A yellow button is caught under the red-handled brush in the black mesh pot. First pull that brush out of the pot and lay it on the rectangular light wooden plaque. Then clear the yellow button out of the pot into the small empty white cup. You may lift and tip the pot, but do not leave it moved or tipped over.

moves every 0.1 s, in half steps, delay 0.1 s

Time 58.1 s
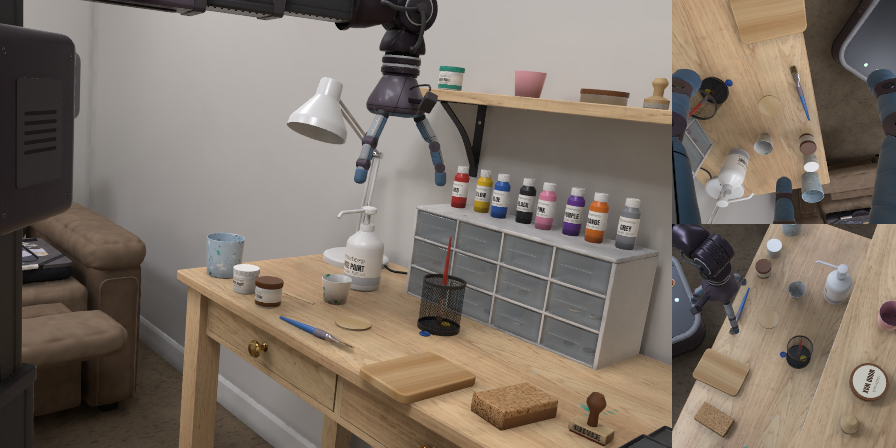C512 R524532512500600500400500509142t500418647i571541647m429541647e501470502

hold
R504500505501502498500t500506500i495497500m505497500
R510500513502504497500t500512500i490494500m510494500
R522500527504510491500t500511500i490494500m510494500
R535498541507516488500t500509499i491495499m509495499
R544498555510522483500t500506500i491495500m509495500
R551494565513524480500t500505500i490495500m510495500
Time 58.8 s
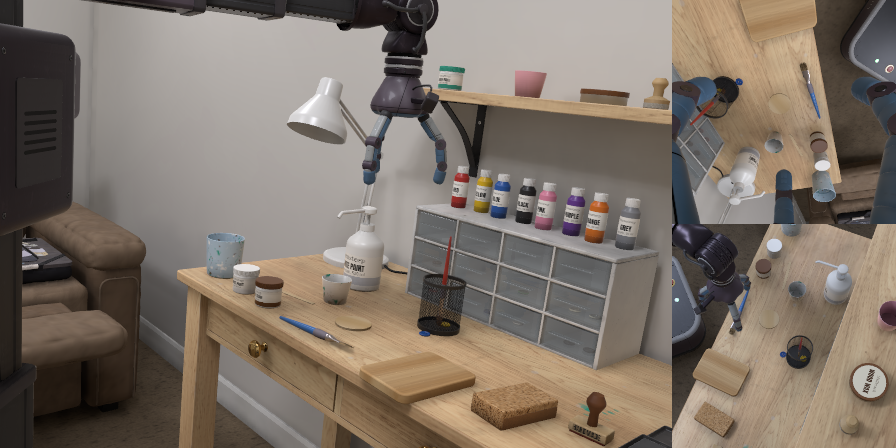C512 R528531517506600503401505516117t500433647i557533647m443533647e502470506

R553492572516526479500t500506500i490494500m510494500
R555490576517526478500t500507500i490494500m510494500
R553488579518526479500t500508500i490494500m510494500
R551486578520526480500t500508500i490494500m510494500
R547484575520524483500t500508500i490494500m510494500
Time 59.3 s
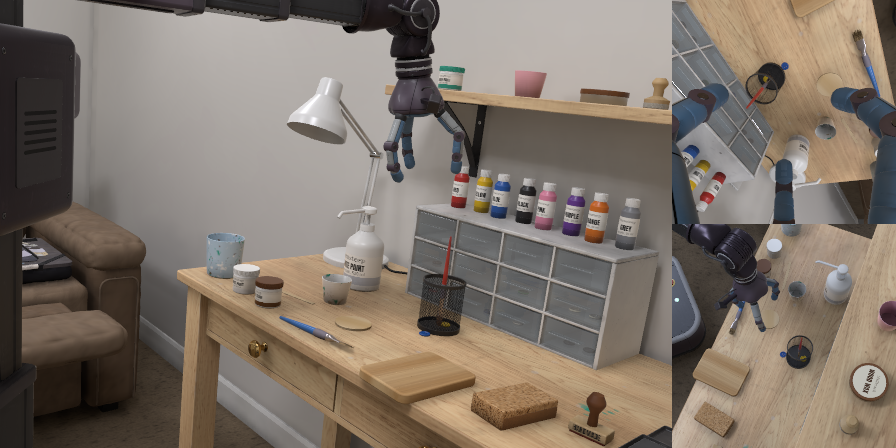C512 R541530534523597512408517536087t500443647i542525647m458524647e505470517

R540484567521522486500t500508500i490494500m510494500
R529486554517518488500t500508500i489494500m511494500
R520490540512512491500t500511500i489494500m511494500
R512492524506506495500t500512500i495497500m505497500
R507496510504502498500t500512500i496498500m504498500
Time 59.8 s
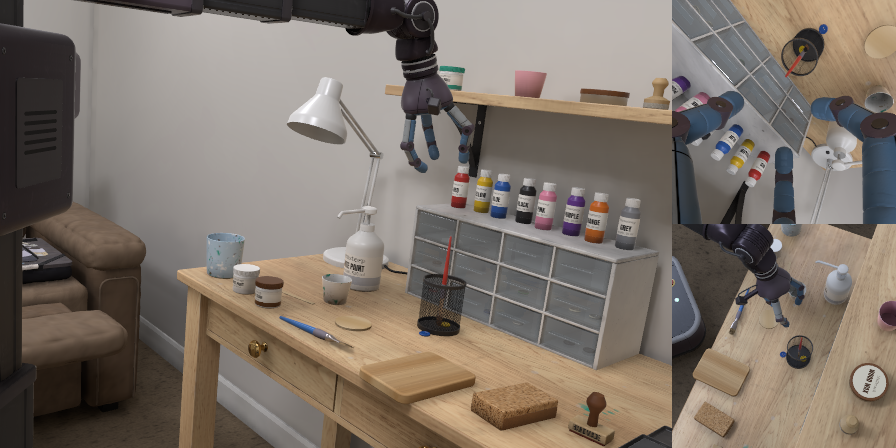C512 R549527547534592519417520551054t500458647i527516647m473516647e506470523

Rt500512500
Rt500504499i492495498m508495498
Rt500512496i482490492m518490492
Rt500502500i501500500m499500500
R500504500t500501501
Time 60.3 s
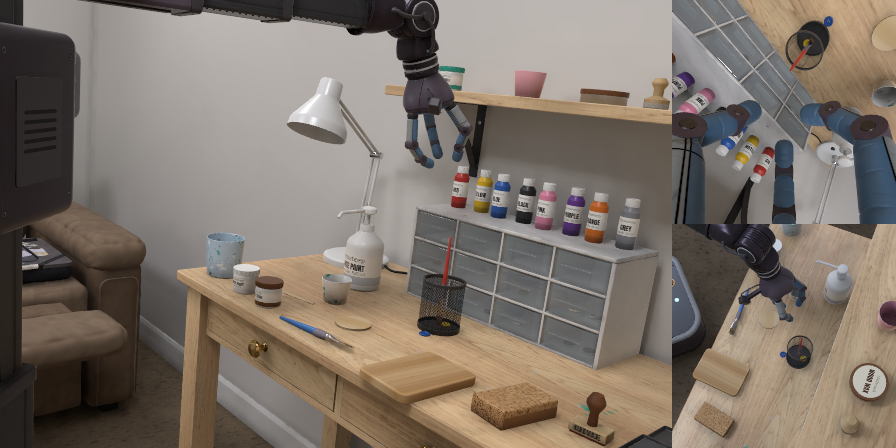C512 R549526548535592520417520552024t500474645i515509643m485509643e506470523

R500512500e498512499
R500524500e498526499
R500538500e498538499
R500550500e500548500
R500560500e503552502
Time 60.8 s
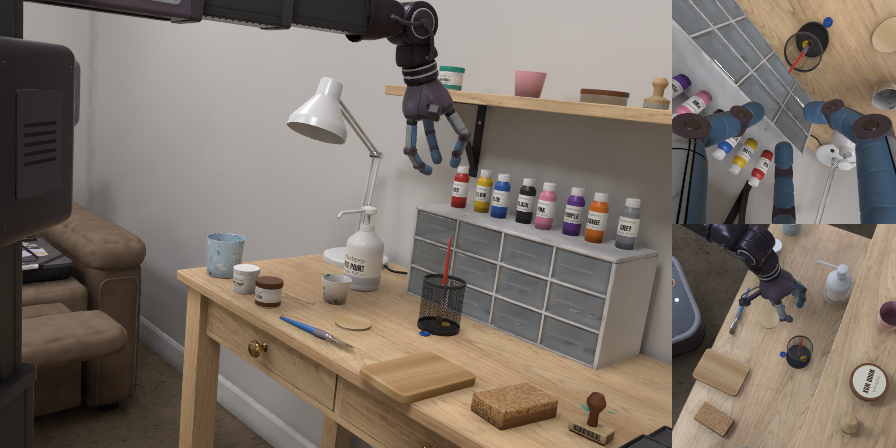C512 R549531548535591520417520552039t500472646i524514646m476514646e506476523

R500568500e505554504
R500568500e505554504
R500564500e502554501
R500564500e500554500
R500564500e500554500
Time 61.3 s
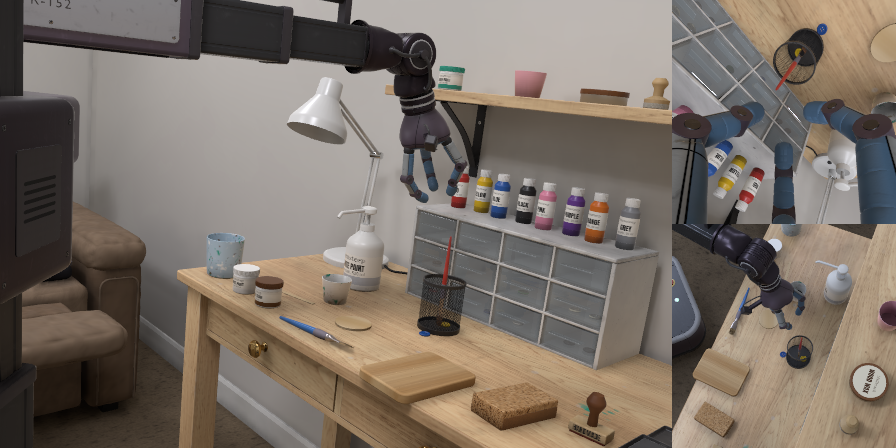C512 R549544548534592520417519552039t500472646i524514646m476514646e507488524

R500562500e500554500
R500566500e500554500
R500564500e500554500
R500564500e500554500
R500564500e500554500
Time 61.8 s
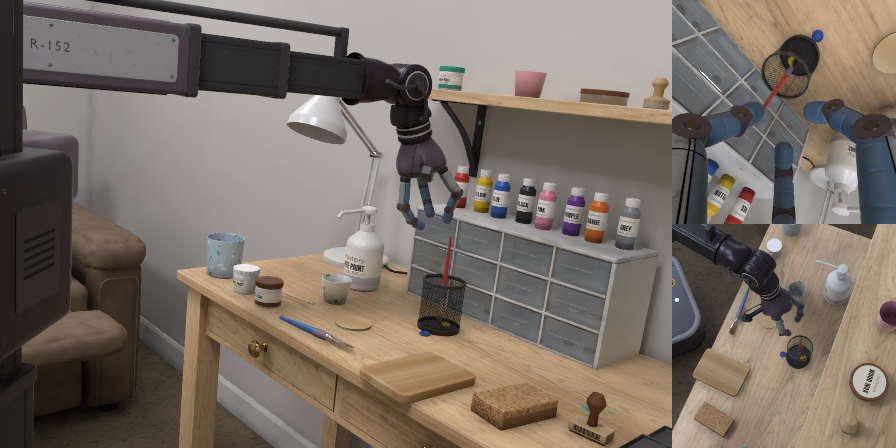C512 R549556548534592520417519552039t500472646i524514646m476514646e507501524

R500562500e498554499
R500562500e498554499
R500564500e500554500
R500560500e497554500
R500552500e494554498
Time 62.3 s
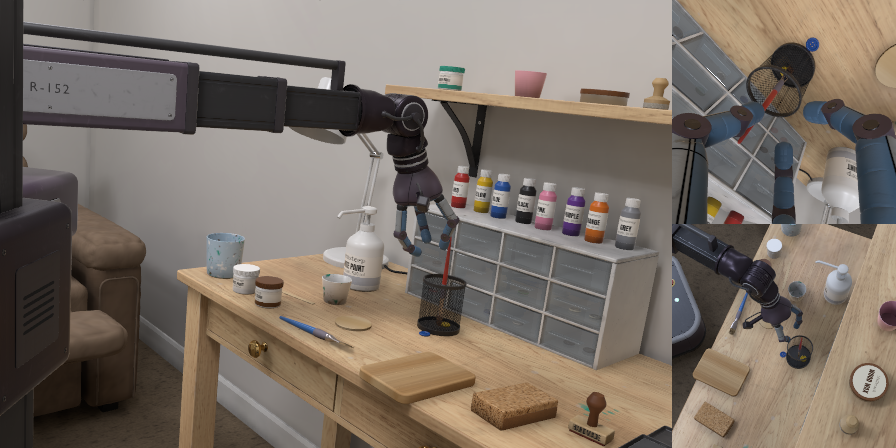C512 R549569548534592520417519552039t500472646i524514646m476514646e507513524

R500540500e492542497
R498522499e494526498
hold
R500500500
hold
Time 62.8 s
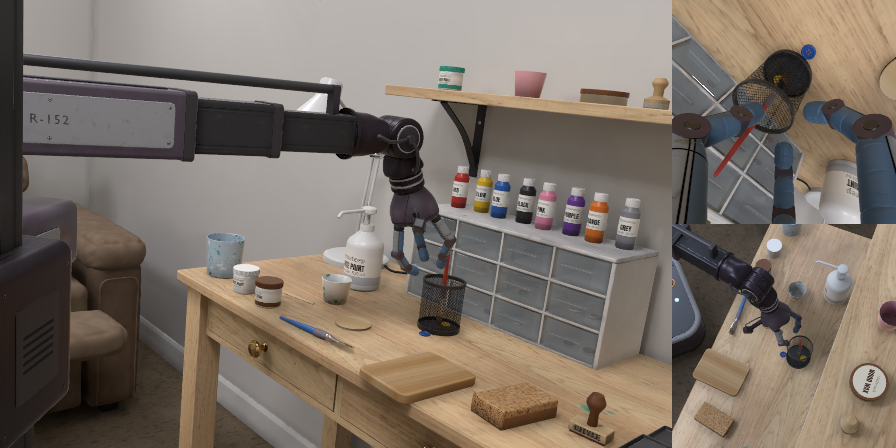C512 R549575548535591520417520552039t500472646i524514646m476514646e506519523

hold
hold
R508500506
R519500512501500498500
R532500517
R540500520
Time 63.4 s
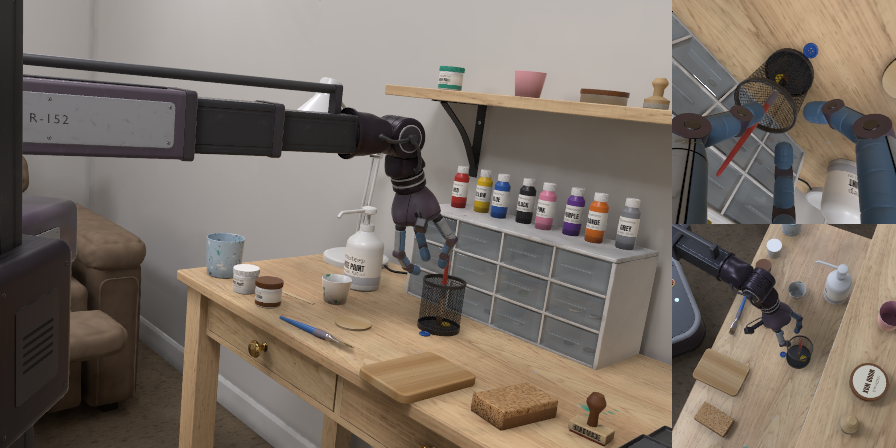C512 R551575549535591521417520552039t500472646i524514646m476514646e509519524

R542498521
R537498520501500498500
R528498516
R519498512
hold
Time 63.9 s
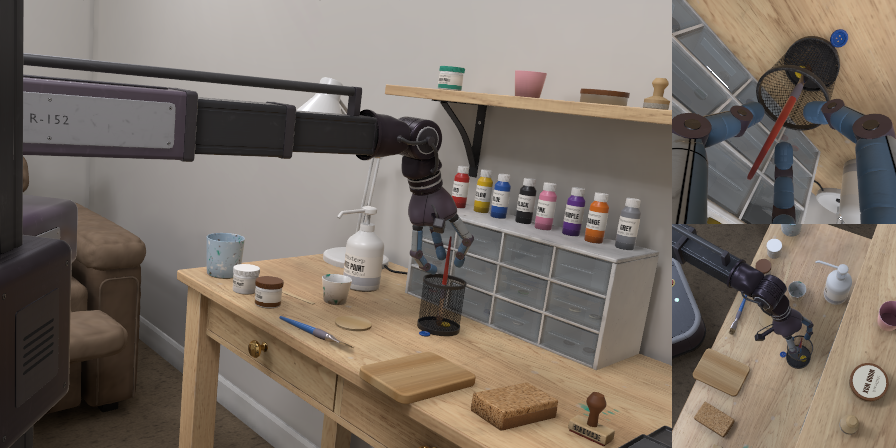C512 R559575553536591521417521552039t500472646i524514646m476514646e516519528

hold
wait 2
R500500500t500505500i496498500m504498500
hold
Rt500505500i496498500m504498500
Rt500505500i496498500m504498500
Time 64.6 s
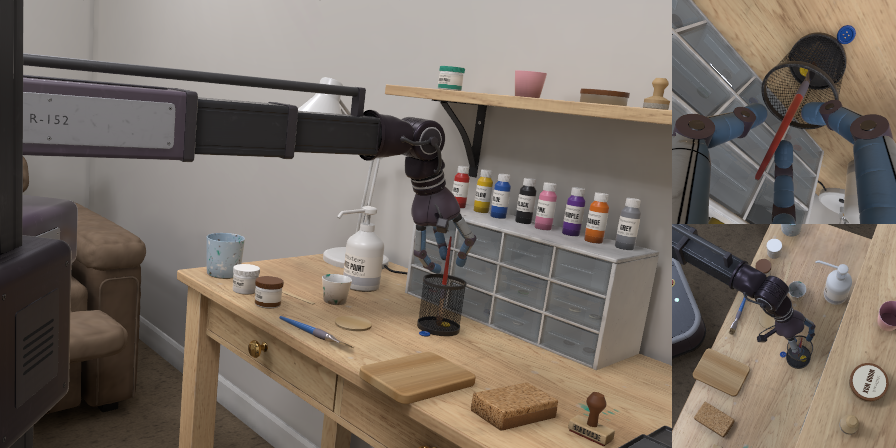C512 R560575554536591521417521552032t500477646i521512647m479512647e516519528

Rt500505500i496498500m504498500
Rt500505500i496498500m504498500
Rt500505500i496497500m504498500
Rt500505500i496497500m504497500
Rt500505500i496497500m504497500
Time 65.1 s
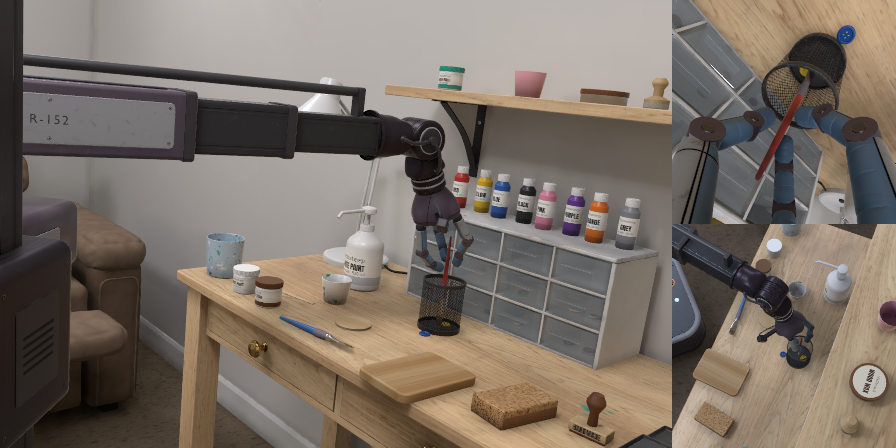C512 R560575554536591521417521552019t500484646i516509647m484509647e516519528

Rt500505500i495498500m505497500
Ri495498500m505498500
Rt500501500i499500500m501500500
Rt500504498i495497497m505497497
Ri495496497m505497497
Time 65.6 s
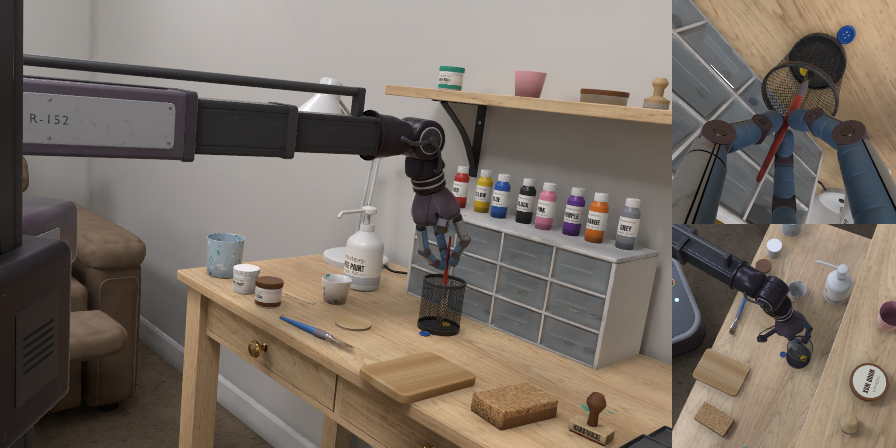C512 R560575554536591521417521552007t500490647i511507647m490506647e516519528

Rt500503499i496497498m504498498
hold
Rt500503499
Ri496498498m503498499
hold
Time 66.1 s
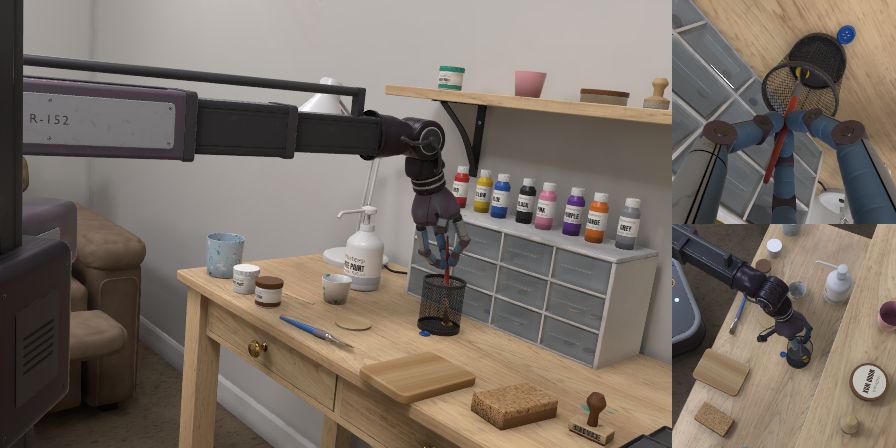C512 R560575554536591521417521552004t500491646i510506646m491505646e516519528

hold
Rm504497498
Ri495497498
R498498499501502498500t500504499
R495494496504502495500t500504498
R489488492507502490500
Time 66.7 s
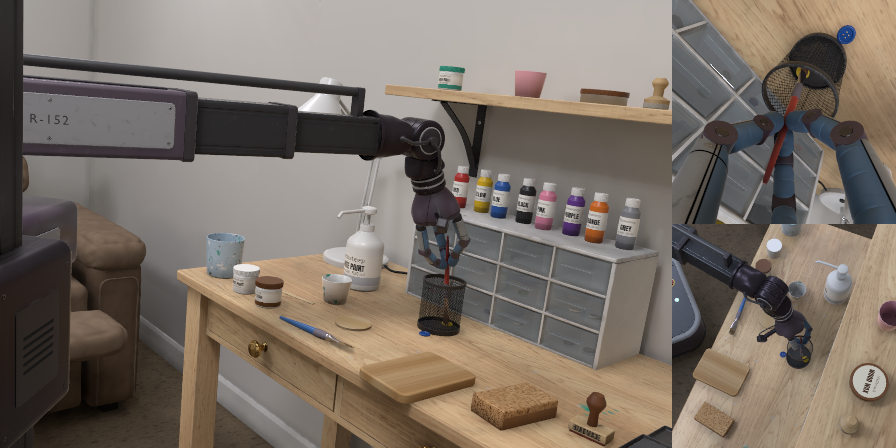C512 R560575554537590522418521553004t500491646i509506646m491505646e515519528

R484484488508502486500
R479478484513504482500
R478472483516506479500i495497497
R474466481521510478500m505497497
R474460478522512477500
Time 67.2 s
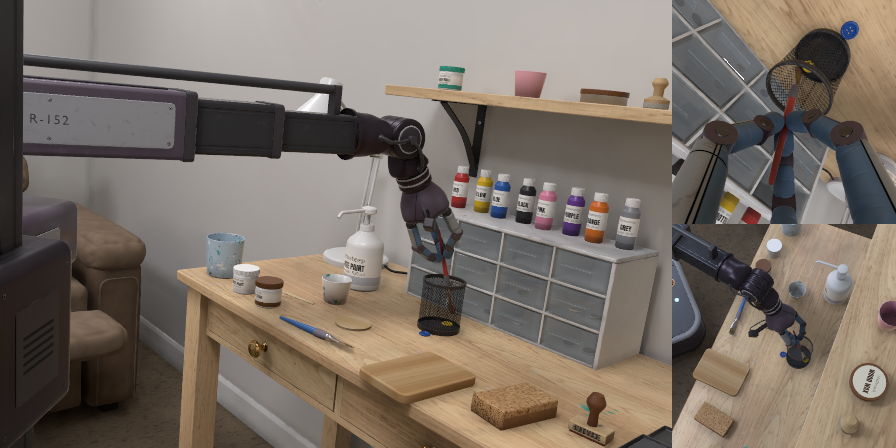C512 R556569551550582529423526558004t500491646i509506646m491505646e503519521

R474456475528514476500
R474450471532518477500
R475448469537522480500
R478448466541524485500
R483452462548530493500
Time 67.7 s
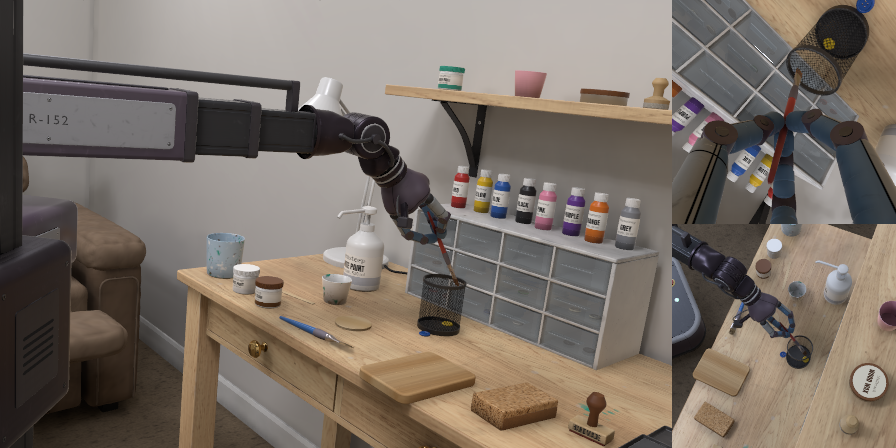C512 R551558545567564539437521575003t500491646i509506646m491505646e488519509

R487458458553534502500
R491472451556538515500
R495484446556540522500
R497496443555542531500
R497504440552542534500t500504498i495496497
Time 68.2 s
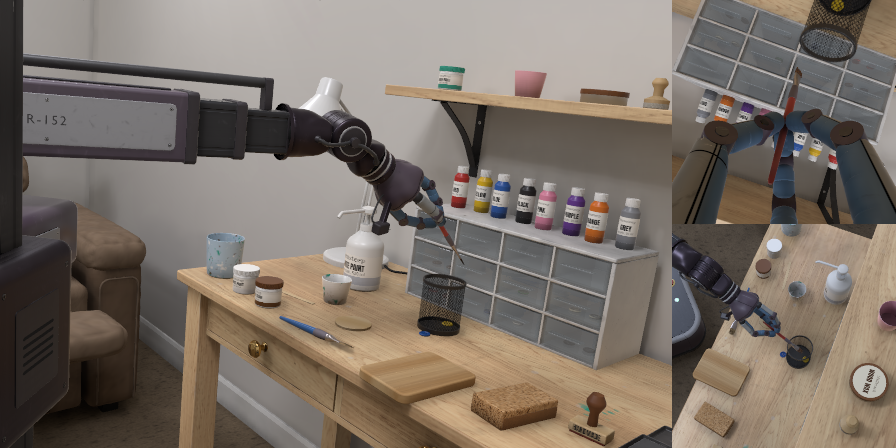C512 R549552534573554542462480590003t500491646i509506646m491505646e482519497

R495510439551542535500
R491512438550542537500t500505498
R489512437550542537500
R488512439549542539500
R487512440547544537500
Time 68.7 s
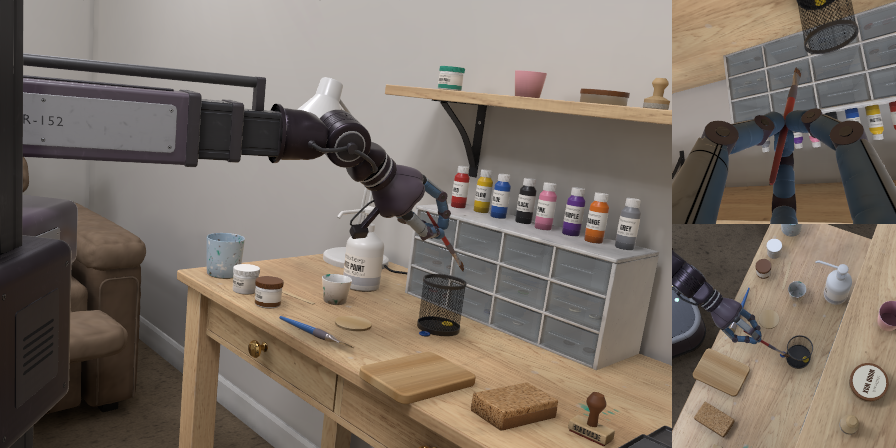C512 R547555520570558541503440580003t500492646i509505646m491505646e480519486

R487512443548544536500
R486510445549544534500
R485508446549544534500
R484506448549544534500
R484506448549544534500
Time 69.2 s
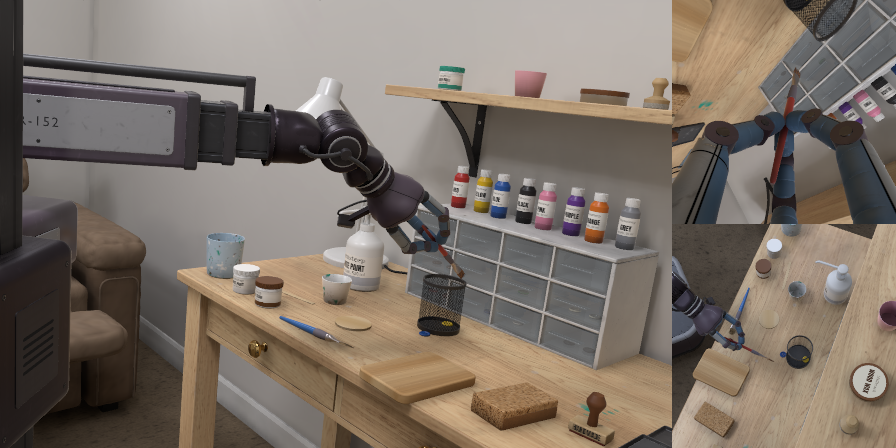C512 R544557507568561540544422545003t500492646i509505646m492505646e478519476

R483506450551544535500
R481504451551546535500
R479504452549546534500
R477504453548544536500
R477504453548544536500
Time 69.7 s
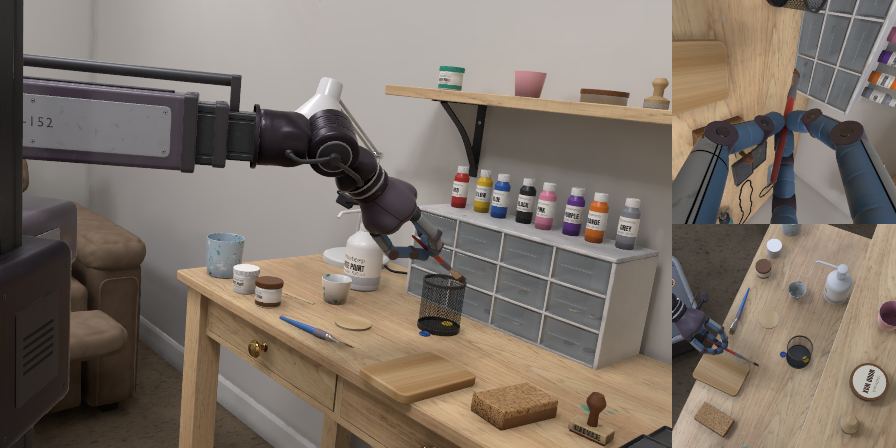C512 R539558496565563542571430494003t500492646i509505646m492505646e475519467

R478504456548544536500
R480502460543542532500
R481500466537536527500
R486500475527526520500
R489500484519518514500
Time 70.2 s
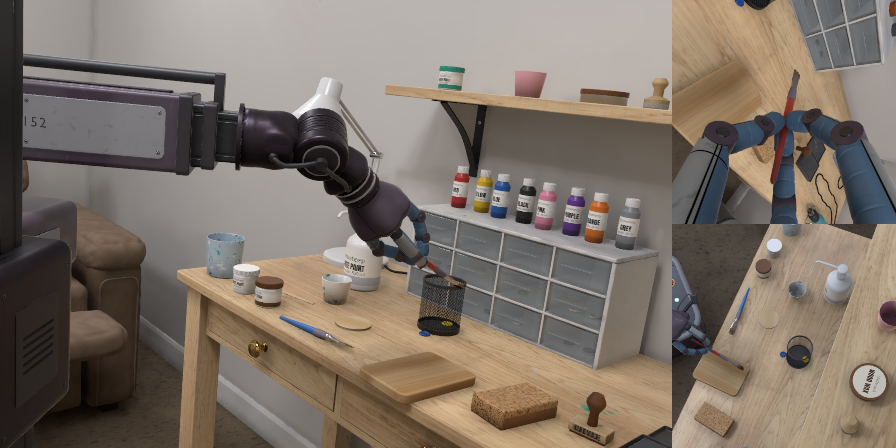C512 R535558488563565543577457453003t500492646i509505646m492505646e471519459

hold
R497500498505504504500
R500500500
hold
hold
R500504500
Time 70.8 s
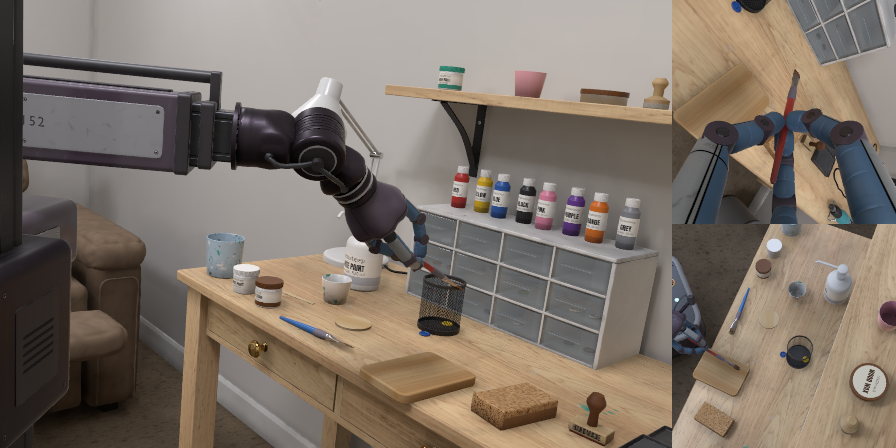C512 R534559487562565544576462448003t500492646i509505646m492505646e471519458

R500512500e498514499
R500524500e498526499
R500538500e500538500
R500552500e502546501
R500564500e503552502
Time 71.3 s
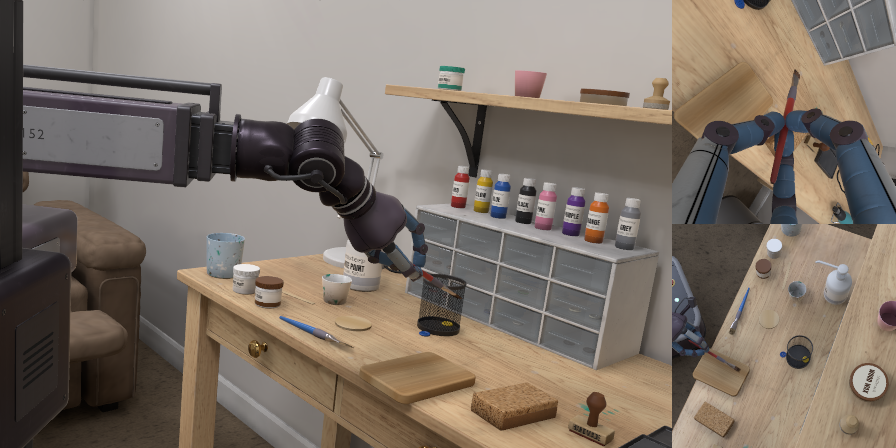C512 R534565487562565544576462448003t500492646i509505646m492505646e471525458

R500566500501500498500e503554502
R500562500e502554501
R500560500e500554500
R500558500e500554500
R500560500e502554501
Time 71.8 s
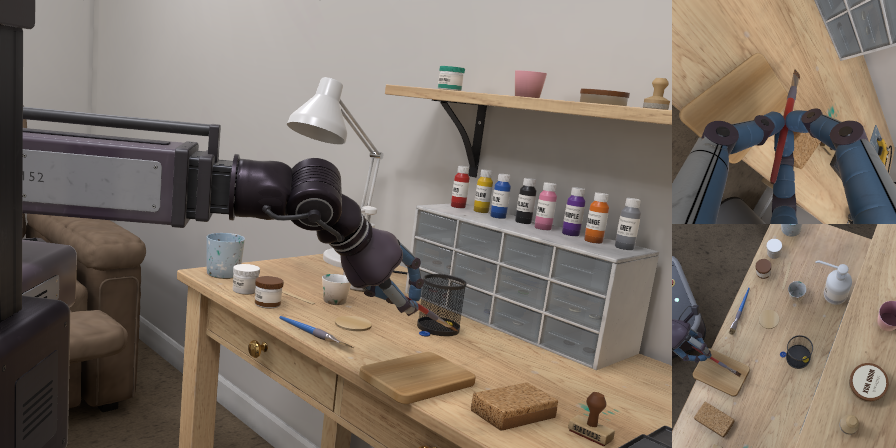C512 R534578487562566543577462448003t500492646i509505646m492505646e471537458

R500562500e502554501
R500560500t500505497i494497496m504497498e502554501
R500562500e502554501
R500560500e500554500
R500560500e500554500
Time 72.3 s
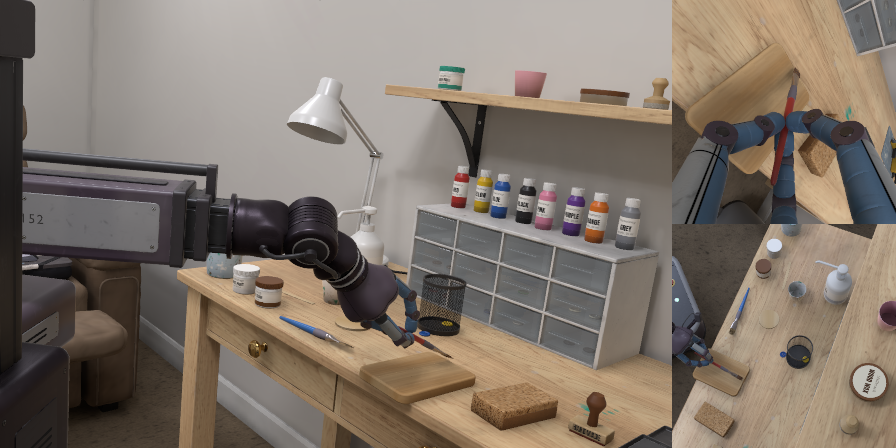C512 R534590487562566543577462448003t500492646i509506646m491505646e471550458

R500558500e500554500
R499552502e496554499
R500540500e496546499
R500524500i495496498e496528499
Rt500504498i497496499m505498498
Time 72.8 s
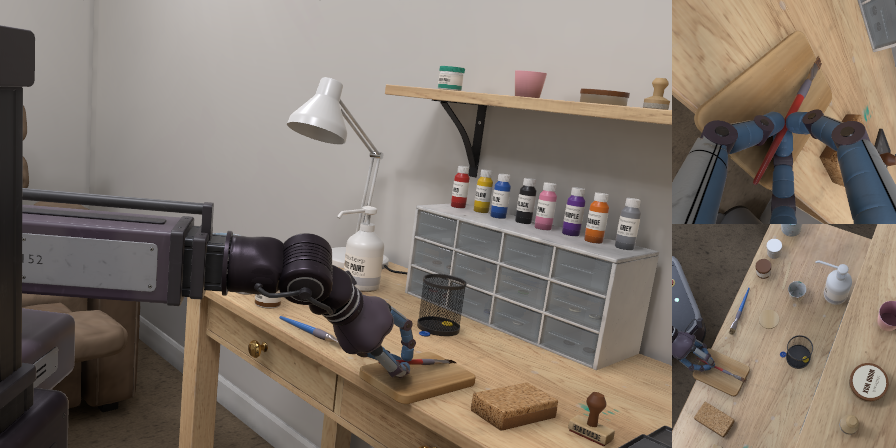C512 R534600487563564544576462447004t500491646i508506645m490505647e471561458

Rt500503498i498497499m505499497
hold
Rt500504498
Rm504499498
hold
Rt500502499i499499499m502499499
Rt500499500i501500500m500499500
Rm499500500
Rt500498500i502501500m498501500
Rt500498500i502501500m498502500
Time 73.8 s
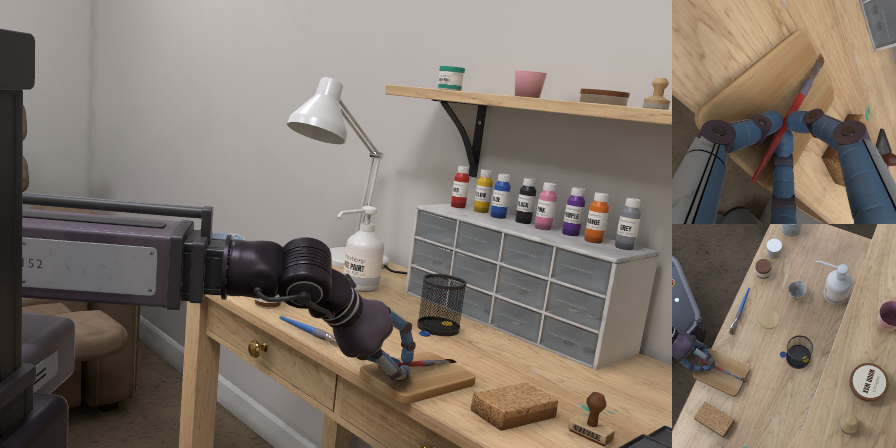C512 R534600487563564544576462448007t500489646i509506646m489506647e471561458

Ri502501500
Rt500497500
Ri502500501
Rt500498500m499500500
hold
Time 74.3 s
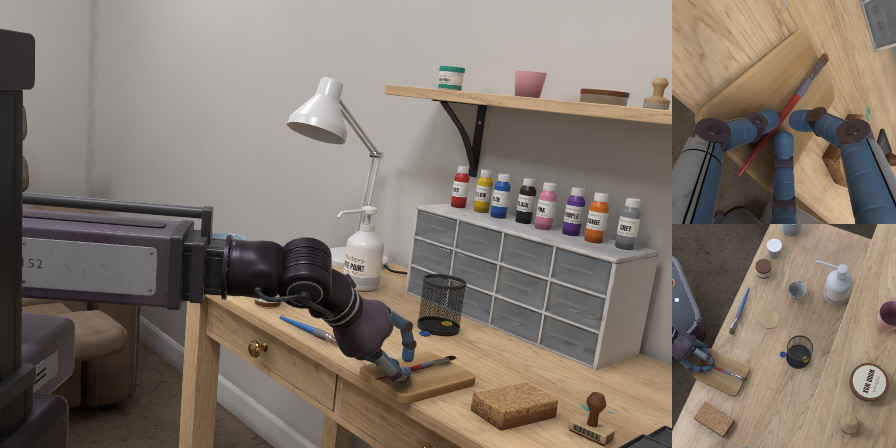C512 R534600487563564544576462448013t500486646i512507646m487507647e471561458

hold
hold
hold
R504492505504500495500t500495500i505503500m496503500
R510480510507500490500t500489500i510506500m491506500
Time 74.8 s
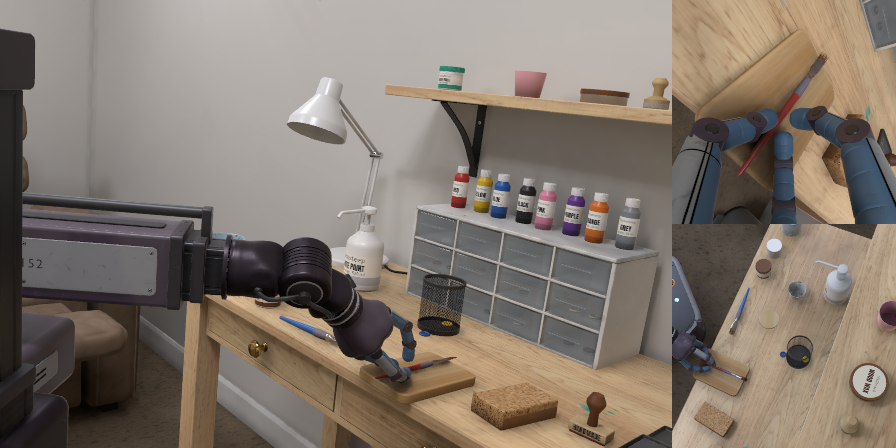C512 R534600487563564544576462447016t500484646i514508646m486508647e471561458

R523462522513500482500t500485500i514508500m487508500
R535450536516498475500t500483500i515509500m484509500
R545448561516496475500t500483500i516509500m484509500
R548454583514494478500t500482500i516509500m484509500
R544466602512492484500t500483500i516509500m484509500
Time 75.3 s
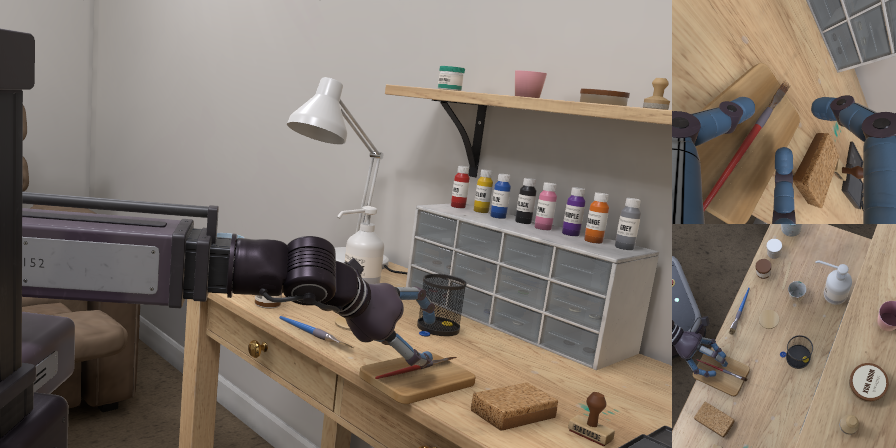C512 R542590497571548552570456444066t500458647i535520647m465520647e474561463

R538472610508492489500t500483500i516510500m484509500
R530478614507490490500t500485500i514508500m486508500
R523480617506490492500
R519480619508490493500
R514482618508490493500i502501500
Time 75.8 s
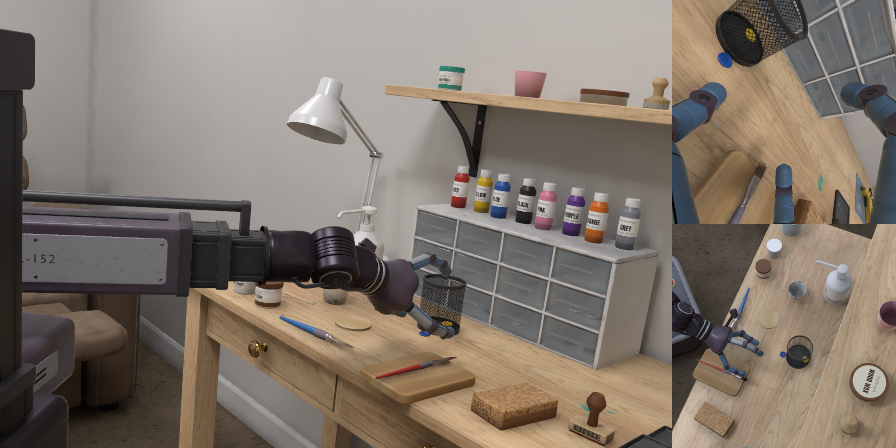C512 R549585523571539559571454447108t500438647i553531647m447531647e482561480

R509482609506490495500
R505486594506490495500
R503488570
R501492548502496497500
R499496524501498498500
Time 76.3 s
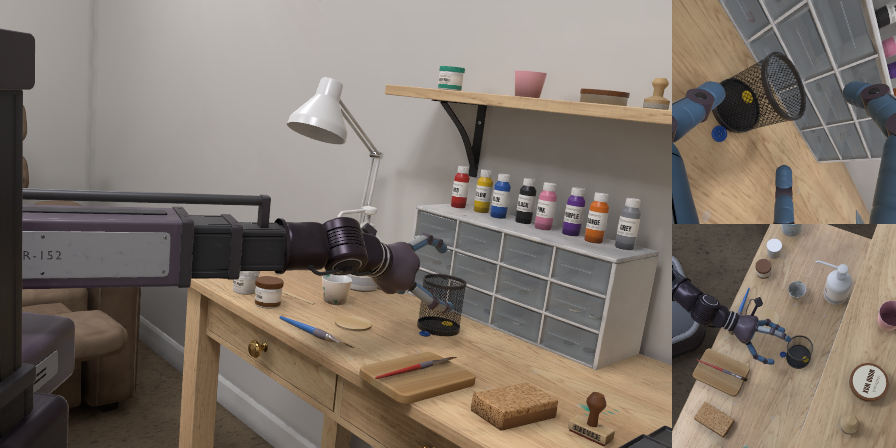C512 R550582543568535564572453449109t500437647i554531647m446531647e485561494

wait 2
R500500500
hold
R503500502
R510502510
R520504520499500502500
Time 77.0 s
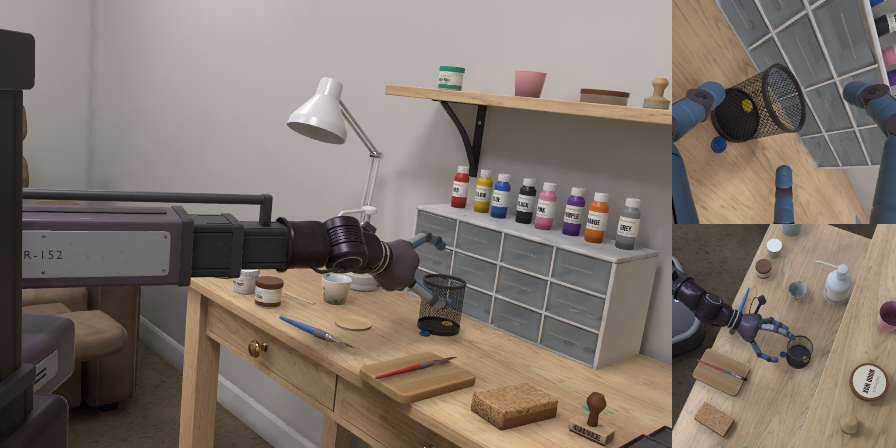C512 R551582544568534565572453449109t500437647i554531647m446531647e486561495

R532508531498500503500
R540510540496500505500
R542512541496500505500
R537510537495500504500
R527508528
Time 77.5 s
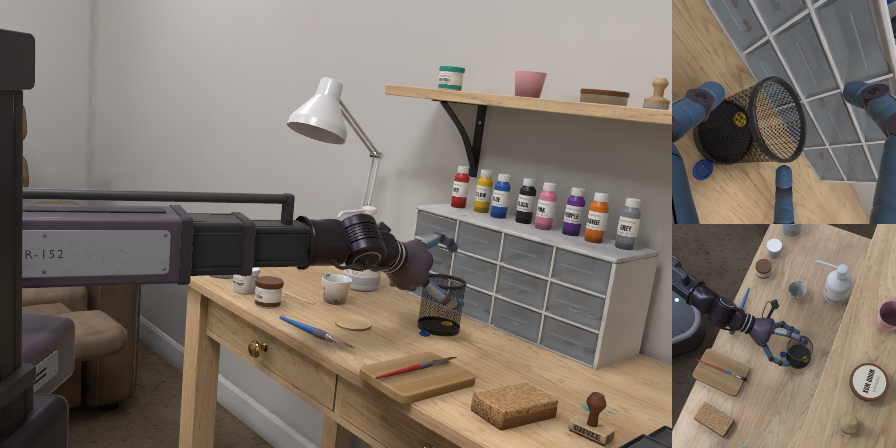C512 R559584552567538564574454450109t500437647i554531647m446531647e495561503

R518504519
R510502510
hold
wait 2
Rt500507500i496498500m504498500
Rt500513500i491495500m509495500
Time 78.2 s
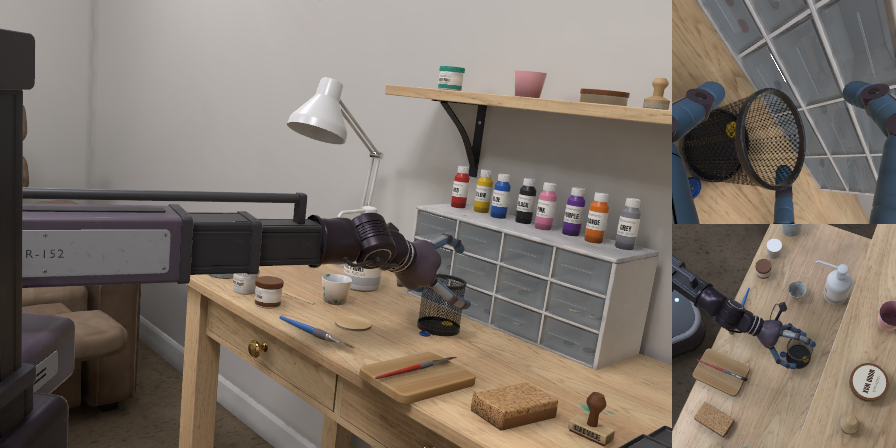C512 R561585555567539563574454451108t500438647i554531647m446531647e498561505

Rt500512500i490494500m510494500
Ri490494500m510494500
Rt500492500i490494500m499500500
Ri490494500
Ri490494500
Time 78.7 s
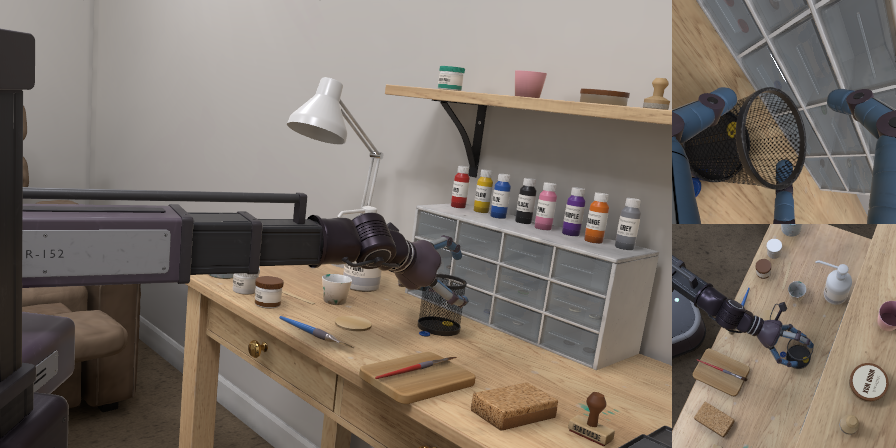C512 R561585555567539563574454451088t500444647i540523647m454527647e498561505

Rt500510500i492496498m512493499
Rt500521498i484491495m524487496
Rt500505500i499499500m499501500
Rt500506499i495497499m505493499
Rt500514498i488493496m515484496
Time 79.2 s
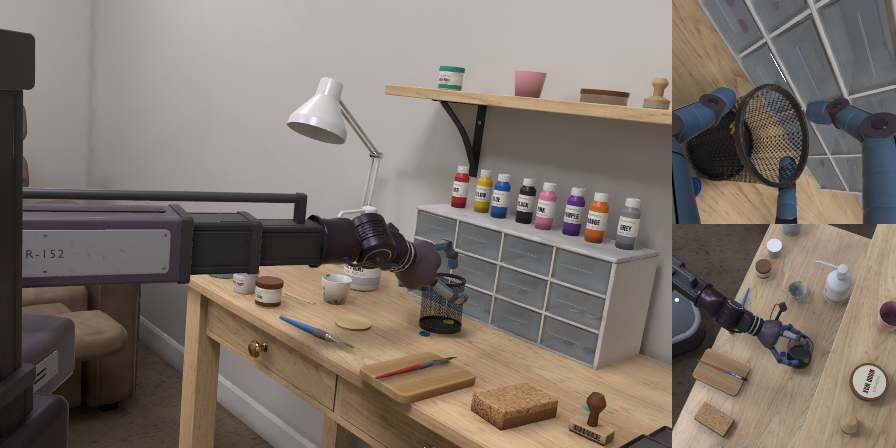C512 R561585555567539563574454451074t500447647i527515645m458528647e498561505

Rt500522497i478488490m528480492
Ri483490492
Rt500526496i488493495m525476492
Ri495497499m520473492
Rm517471492
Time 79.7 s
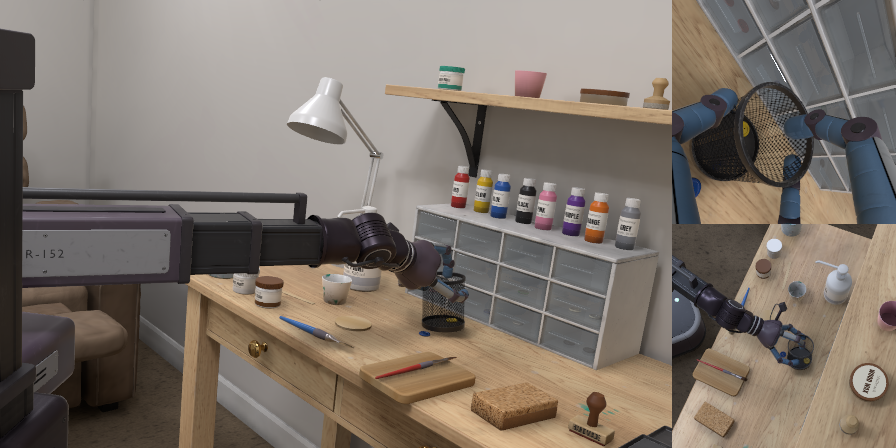C512 R561585555567539563574454451052t500449646i506503636m467530646e498561505

Ri500500501m517470492
hold
Rm516469492
R500498500
R497492500502498497500
